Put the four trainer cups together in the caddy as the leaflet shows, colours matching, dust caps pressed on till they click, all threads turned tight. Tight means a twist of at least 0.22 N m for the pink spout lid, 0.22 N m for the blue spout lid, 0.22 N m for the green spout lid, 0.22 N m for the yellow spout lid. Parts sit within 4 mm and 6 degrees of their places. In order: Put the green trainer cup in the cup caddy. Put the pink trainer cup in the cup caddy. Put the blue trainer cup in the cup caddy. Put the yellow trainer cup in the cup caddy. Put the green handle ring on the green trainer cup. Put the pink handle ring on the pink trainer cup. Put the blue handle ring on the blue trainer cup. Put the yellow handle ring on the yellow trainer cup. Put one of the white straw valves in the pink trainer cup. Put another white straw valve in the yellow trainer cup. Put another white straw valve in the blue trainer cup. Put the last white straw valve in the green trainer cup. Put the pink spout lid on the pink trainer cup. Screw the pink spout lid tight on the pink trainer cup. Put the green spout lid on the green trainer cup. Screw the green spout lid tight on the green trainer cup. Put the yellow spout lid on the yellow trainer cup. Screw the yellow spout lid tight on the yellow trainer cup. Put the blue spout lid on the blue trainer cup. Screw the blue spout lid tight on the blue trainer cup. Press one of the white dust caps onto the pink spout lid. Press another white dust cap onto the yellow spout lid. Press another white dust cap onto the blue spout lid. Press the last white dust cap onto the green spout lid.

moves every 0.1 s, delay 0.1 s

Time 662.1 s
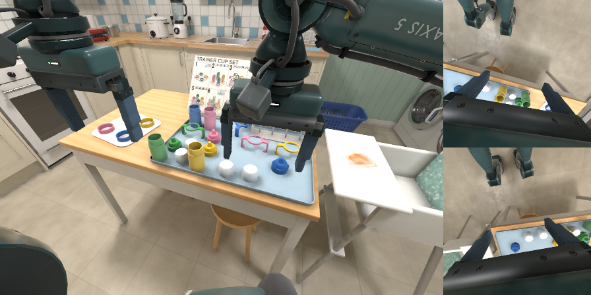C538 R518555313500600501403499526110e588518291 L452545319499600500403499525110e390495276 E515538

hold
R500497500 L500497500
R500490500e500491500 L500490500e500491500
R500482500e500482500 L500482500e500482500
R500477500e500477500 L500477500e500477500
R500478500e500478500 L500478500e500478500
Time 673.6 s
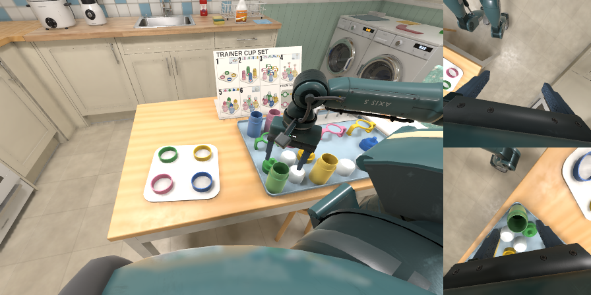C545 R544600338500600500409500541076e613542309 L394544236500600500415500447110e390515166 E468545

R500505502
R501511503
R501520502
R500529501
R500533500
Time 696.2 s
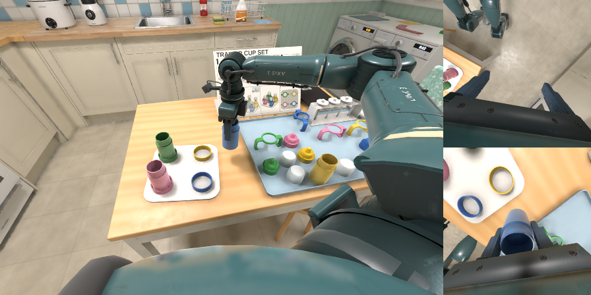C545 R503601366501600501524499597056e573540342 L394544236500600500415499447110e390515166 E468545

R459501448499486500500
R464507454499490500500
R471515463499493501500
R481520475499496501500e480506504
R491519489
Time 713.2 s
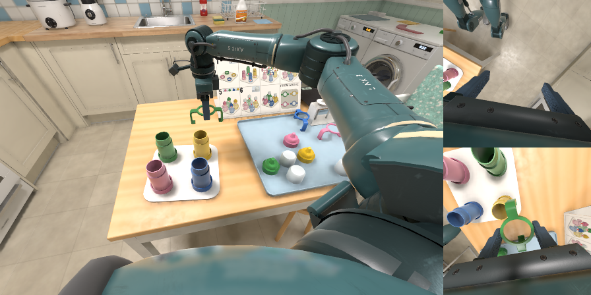C545 R481589383501600500489500599063e546534347 L394543236499600500415499447110e390515166 E468545

R440491480500503501500
R441495480
R447505482501502500500
R457515485
R472526490
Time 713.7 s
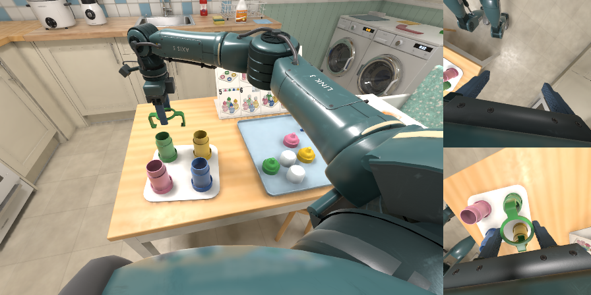C545 R454588374501600500493500600063e524534343 L394543236499600500415499447110e391515166 E468545

R487536495
R497535500
R500526500
R500515500
hold
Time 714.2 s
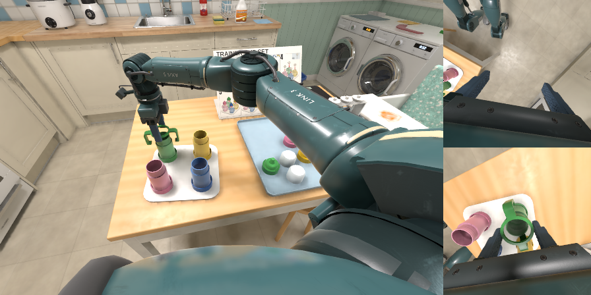C545 R448604372500600500493500600063e516543341 L394543236500600500415500447110e390515166 E468545

hold
R500500500
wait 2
R501504500500505500500
R501509500500510500500
R501514500500508500500
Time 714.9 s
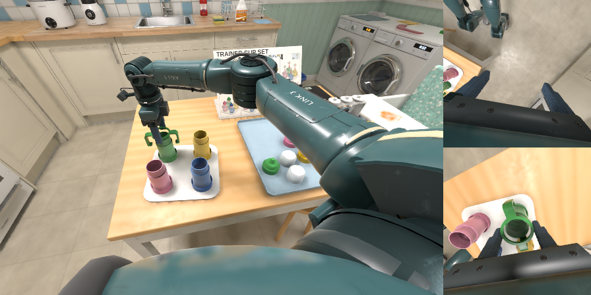C545 R448605372500600500496500600063e516543341 L394543236500600500415500447110e390515166 E468545

R500516500
R500515499
R500512499
R500507500
R500503500
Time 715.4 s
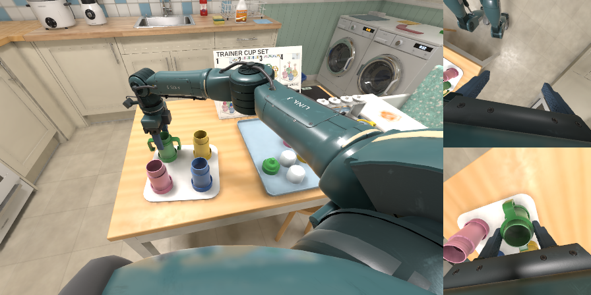C545 R449613372500600500503500600063e516547340 L394543236500600500415500447110e390515166 E468545

hold
hold
R500501500500500500517
hold
hold
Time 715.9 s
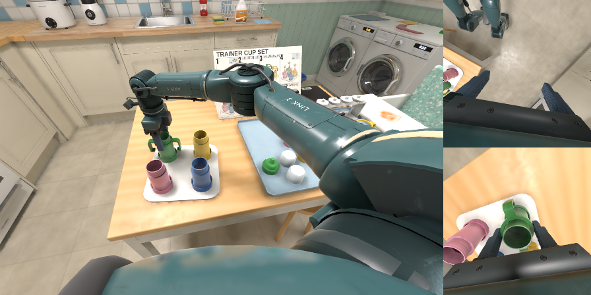C545 R449613372500600500503500600068e516547340 L394543236500600500415500447110e390515166 E468545

hold
hold
hold
R500492501
R501483501
R503472500
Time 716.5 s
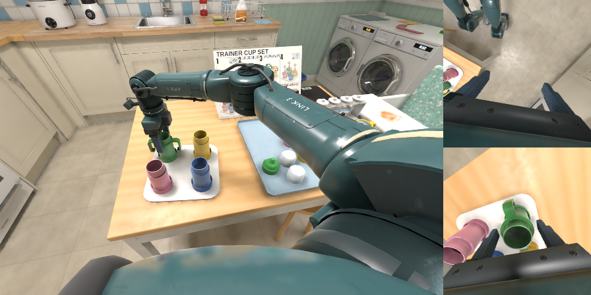C545 R449611372500600500503500600080e517546341 L394543236500600500415500447110e390515166 E468545

R508467498
R525470495
R545480493
R559490491499501500500
R565497489e568492507
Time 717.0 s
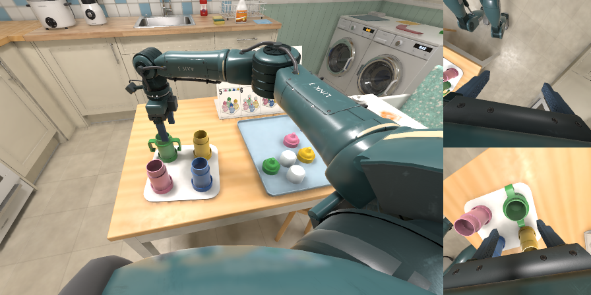C545 R459598370500600501503499600080e530539345 L394543236500600500415500447110e391515166 E468545

R567501489499502500500
R568503488
R569503489499502499500
R569503489499502499500
R567503489
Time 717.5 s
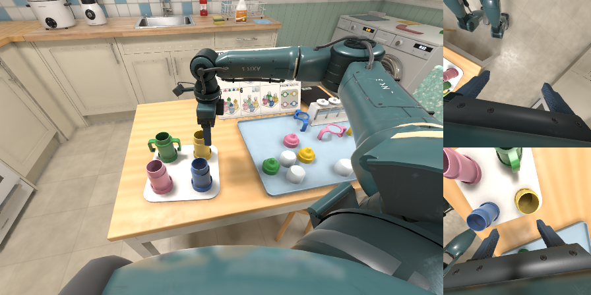C545 R498598364500600501506499600080e573538342 L394544236500600500415500447110e390515166 E468545

R568503488499502500500
R567503489
R568503489499502500500
R566503489
R568503489499502499500
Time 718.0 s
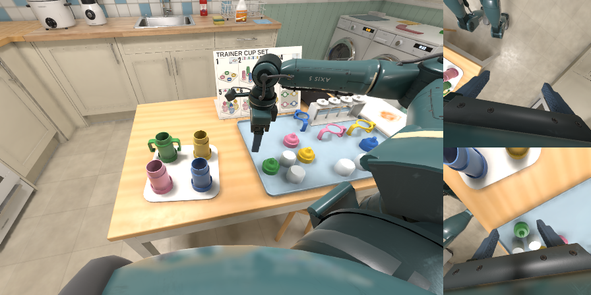C545 R530599359499600501509500600080e598540327 L394544236500600500415500447110e390515166 E468545

R567503490
R566502490500502500500e532508446
R567502490500502500500e527509446
R566503490e521508448
R566504490500501499500e515506452
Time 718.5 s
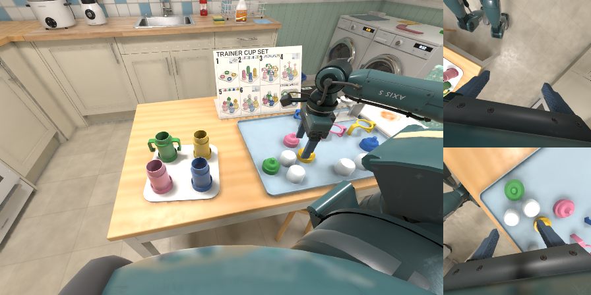C545 R566600354499600500512500599080e618544299 L394543236500600500415500447110e390515166 E468545

R564506490e510505458
R559511491500501500500e506503466
R551516493500501500500e504501473
R533518495e501501487
R515516498e500502496
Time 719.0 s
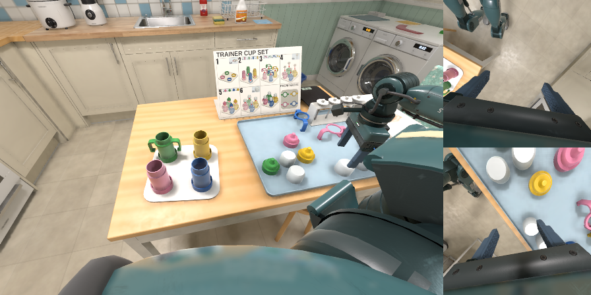C545 R599605349499600500514500599080e624546278 L394543236500600500415500447110e390515166 E468545

R504510500
hold
hold
hold
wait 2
B499498502
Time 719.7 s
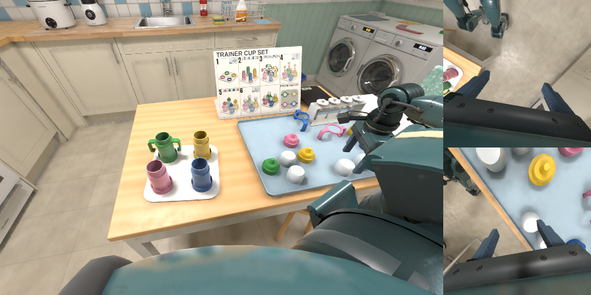C545 R603610348500600500514500599080e624547276 L394544236500600500415500447110e390515166 E468545

B498493505
B496488509
B495483513
B493479516
B492475519
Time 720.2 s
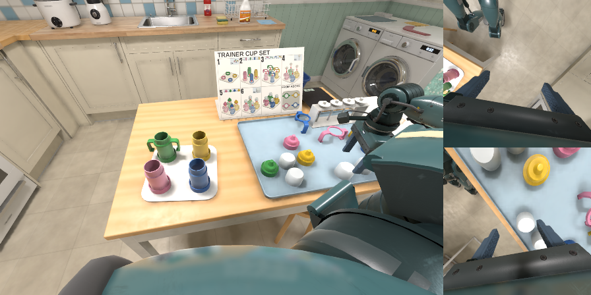C545 R603610348500600500514500599080e624547276 L394544236500600500415500447110e390515166 E468545

B491472522
B490469525
B490466527
B489464528
B488462529
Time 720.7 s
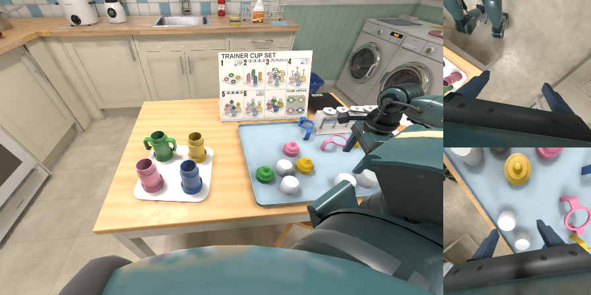C544 R603610348500600500514500599080e622547275 L394544236500600500415500447110e388515167 E468545

B488462529
B489462530
B489463529
B489463529
B489465527
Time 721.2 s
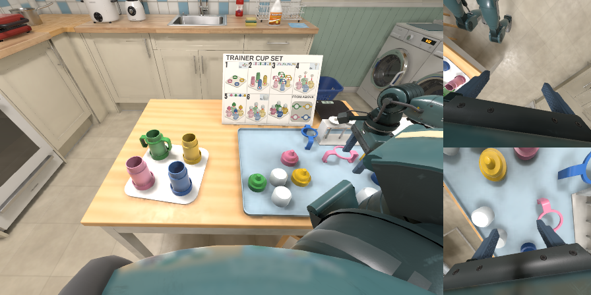C545 R603610348500600500514500599080e623547275 L394544236500600500415500447110e388515167 E468545

B490467525
B491471523
B492475520
B493479517
B494483513
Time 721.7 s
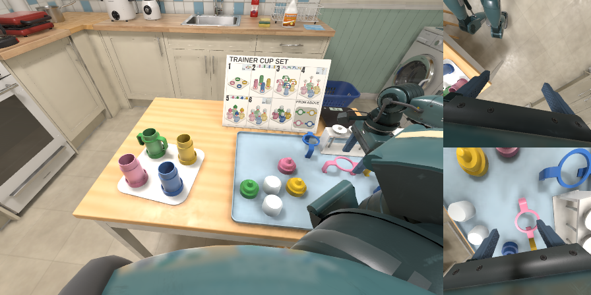C545 R603610348500600500514500599080e623547275 L394544236499600500415500447110e389515166 E468545

B496487510
B497492506
hold
hold
hold
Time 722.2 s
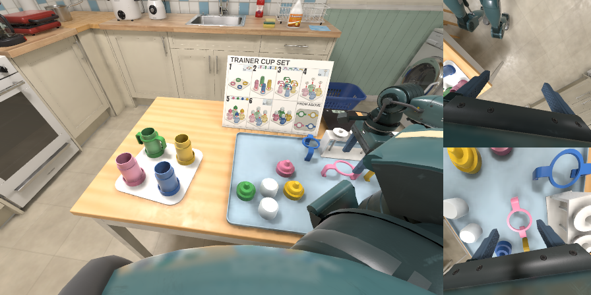C545 R603610348500600500514500599080e624547276 L394544236499600500415500447110e390515166 E468545

hold
hold
hold
hold
R501505503
R502510505
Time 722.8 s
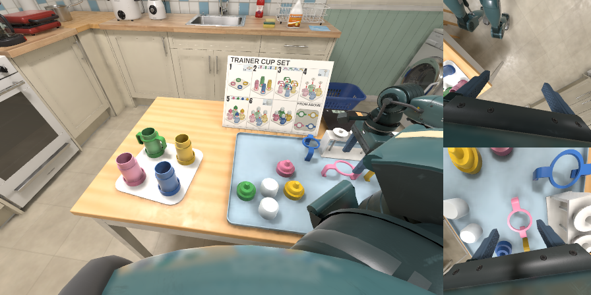C545 R603610348500600500514500599080e624547276 L394544236500600500415500447110e390515166 E468545

R502513504
R501513501
R500509500
hold
R500501500
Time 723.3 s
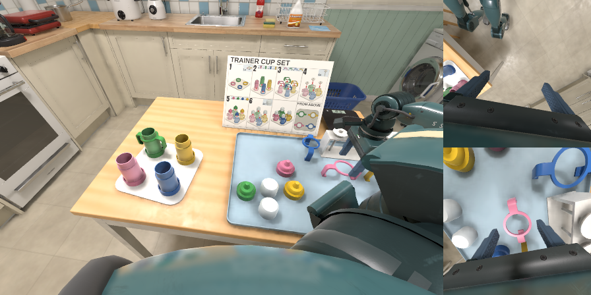C545 R603616350500600500514500599080e624547279 L394544236500600500415500447110e390515166 E468545

hold
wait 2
R500507500
R500514500500499500500
R500517500
R500515500e499504504
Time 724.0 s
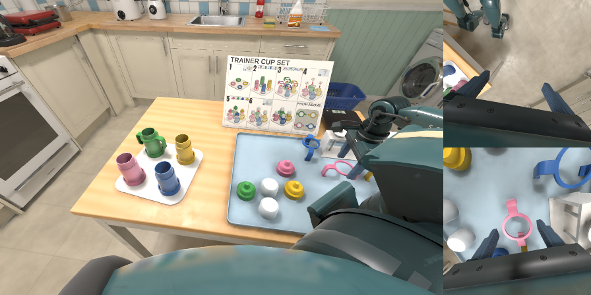C545 R603621350500600500513500599080e623546280 L394544236500600500415500447110e390515166 E468545

R501509500
R500504500
hold
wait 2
R500500500500500500460
R500500500500500500460
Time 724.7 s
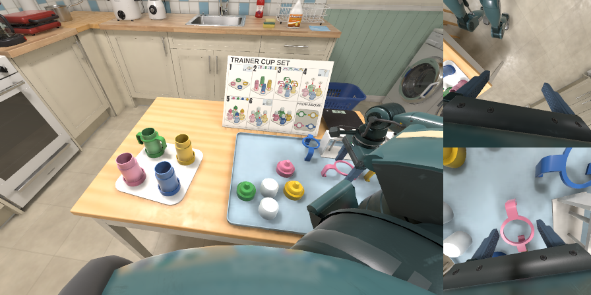C545 R603623350500600500513500599080e623548280 L394544236500600500415500447110e390515166 E468545

R500500500500500500460
R500500500500500500460
R500500500500500500490
R500500500500500500490
R500496500500500500490
R500489500
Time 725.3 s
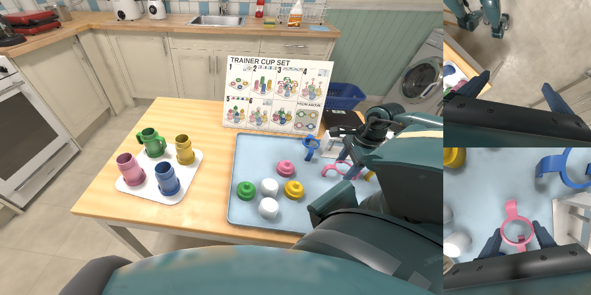C545 R603623350500600500513500599063e623547280 L394544236500600500415500447110e390515166 E468545

R495477500
R487464500
R473460500e500499502
R457462500499501500500e499501511
R445469500e496500524
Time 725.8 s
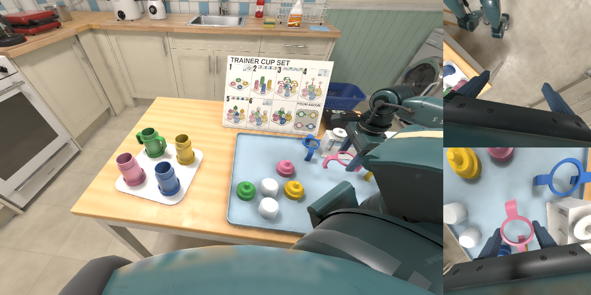C545 R598610350500600501513499599063e624546279 L394544236499600500415499447110e390515166 E468545

R440478499499501500500e494497531
R437485499500501500500e491496537
R436489499500501500500e487494543
R436493499500502500500
R436494499
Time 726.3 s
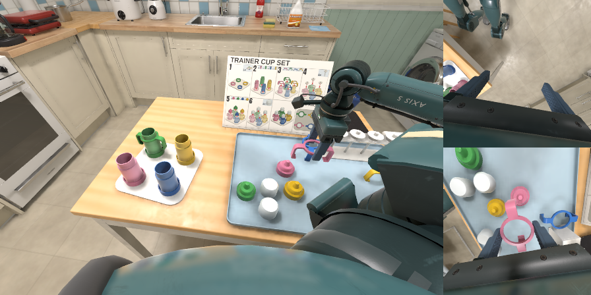C545 R562598349501600500516499599063e617544302 L394544236499600500415499447110e390515166 E468545

R436494499500502501500
R436494499500502501500
R435495499500502500500
R436495500500502500500e451489547
R436495500500502500500e448487542
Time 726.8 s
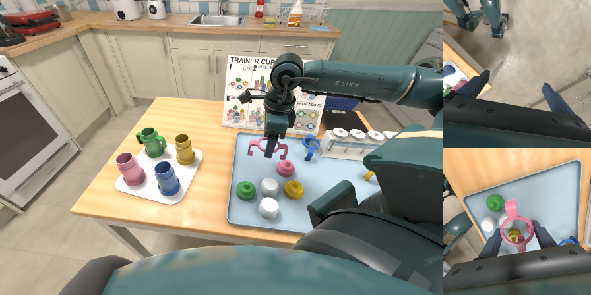C545 R531595349501600500519500598063e602540324 L394544236499600500415499447110e390515166 E468545

R436494499500502500500e443488537
R436495499e441492531
R435495500500502501500e439492525
R435495500
R435494500501502501500
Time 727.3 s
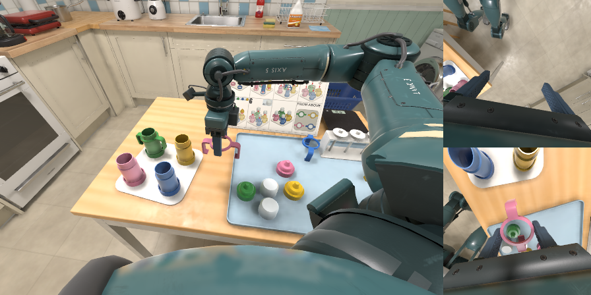C545 R496593348501600499522500598063e571535343 L394544236499600500415499447110e390515166 E468545

R434494500
R434494501501502500500
R435494501
R435494501501501501500
R434496501501501501500
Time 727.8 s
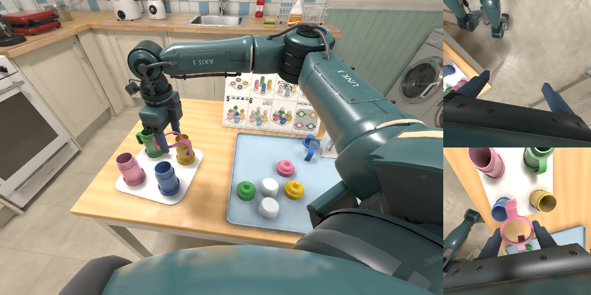C545 R461589347501600500525500597063e536533346 L394544236499600500415499447110e390515166 E468545

R434498501501501501500
R441503501501501501500
R450511501
R467522502
R485533502
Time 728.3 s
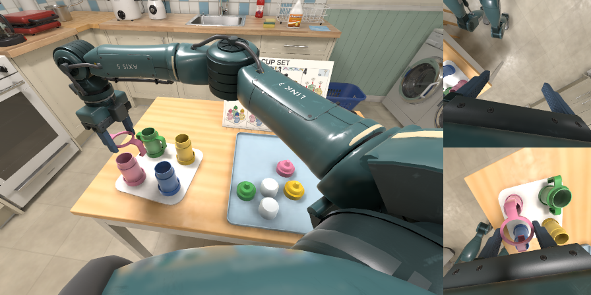C545 R429590347501600499527501596063e503535333 L394544236499600500415499447110e390515166 E468545

R496534503
R500526503
R501515501
R501506500
hold
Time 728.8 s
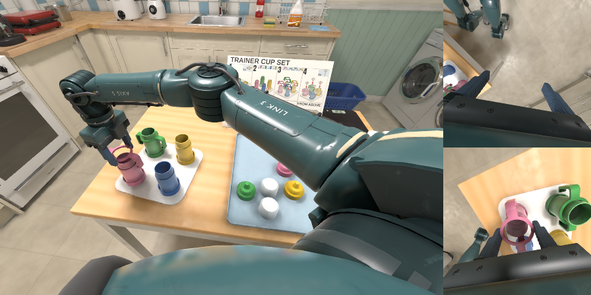C545 R425604347500600500527500596063e498543330 L394544236500600500415500447110e390515166 E468545

R500501501
hold
R500500500
hold
hold
hold
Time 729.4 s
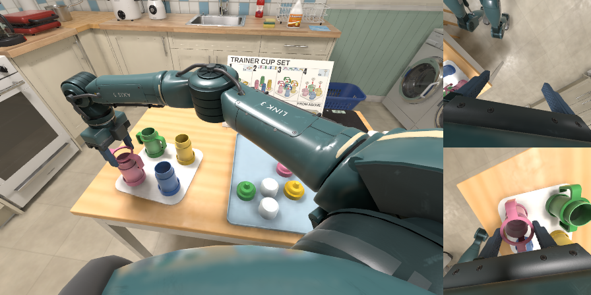C545 R425605347500600500527500596063e498543330 L394544236500600500415500447110e390515166 E468545

R501506499
R501512498
R501516498
R500516499
R500516499
R500513500
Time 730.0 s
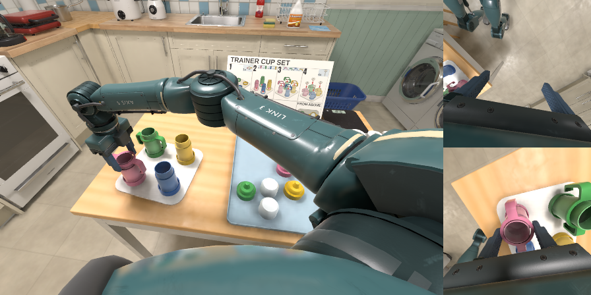C545 R425611347500600500527500596063e498547329 L394544236500600500415500447110e390515166 E468545

R500508500
hold
hold
R500501500500499500517
hold
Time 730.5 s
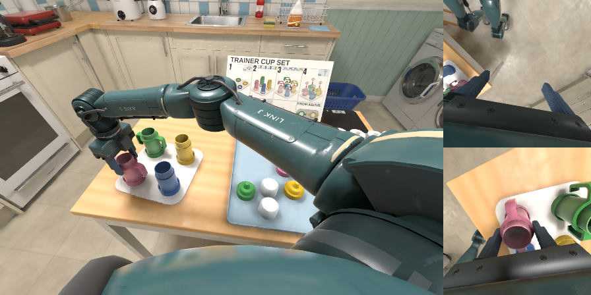C545 R425614346500600500527500596063e498548329 L394544236499600500415499447110e390515166 E468545

R500501500501500500500
hold
hold
hold
R500492500
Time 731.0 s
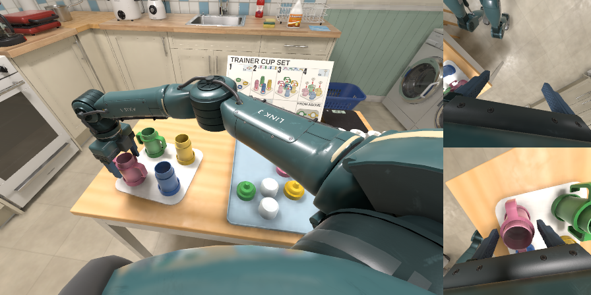C545 R425614346500600500527500596080e498548329 L394544236500600500415500447110e390515166 E468545

R500483501
R502472501
R508466501
R526468505499498500500
R544476509499496500500e547479528
